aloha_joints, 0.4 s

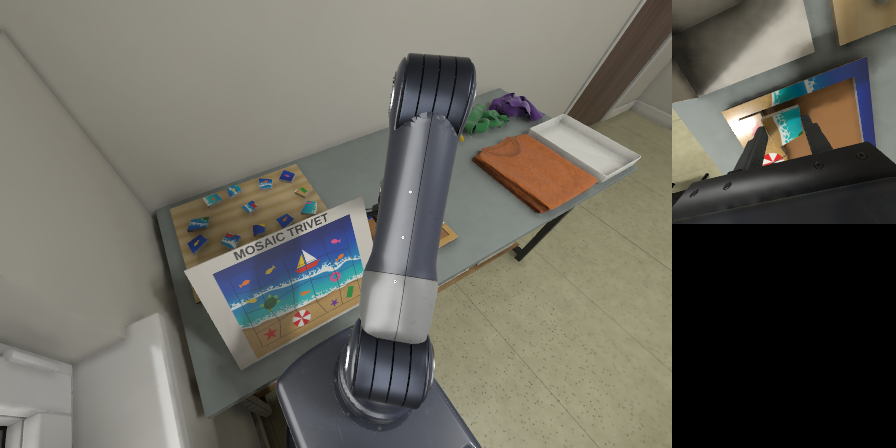R joints 39 50 101 0 29 -126, 369 -249 854, 0 0 -100, 100 -5 0, 50. Torso joints 572. Base. Head -29 53. Camera 6 116 1590, 53 -29 -80, -48 -88 0
[0.678, 0.868, 1.765, -0.006, 0.506, -2.197, 0.46, 0.572, 0.000, 0.000, 0.000, -0.504, 0.921]

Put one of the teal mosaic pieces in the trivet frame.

[0.677, 0.880, 1.763, -0.006, 0.497, -2.196, 0.40, 0.572, 0.000, 0.000, 0.000, -0.503, 0.920]
